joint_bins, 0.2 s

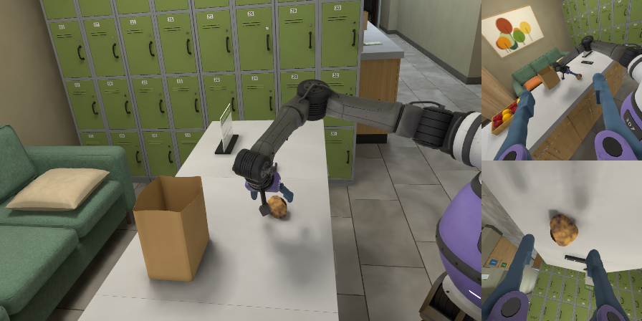R joints 114 59 -126 86 -85 115 -16, 407 -510 94, -53 -35 -77, 59 -81 -4, 90. L joints 74 33 -14 119 -73 74 1, 357 99 461, 14 -98 -17, -99 -12 -9, 100. Torso joints 192. Camera 985 226 656, -49 -76 -43, -81 58 -8

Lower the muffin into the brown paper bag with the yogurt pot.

129 128 126 128 129 127 128 229 129 128 128 127 128 128 128 255 127
